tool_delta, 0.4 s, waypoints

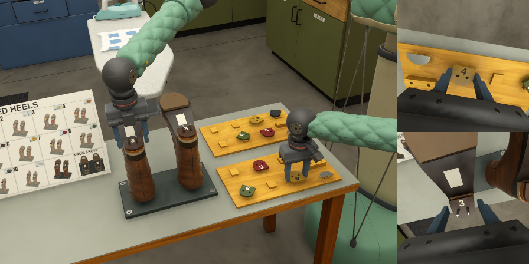R -230 637 902, 0 100 1, 96 0 27, 66. L 261 855 965, 0 100 0, -98 0 -22, 49. Base. Camera 886, -4 57 82, 100 7 0

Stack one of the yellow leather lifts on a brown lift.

R500499496 L500503480500500502490 B500500500
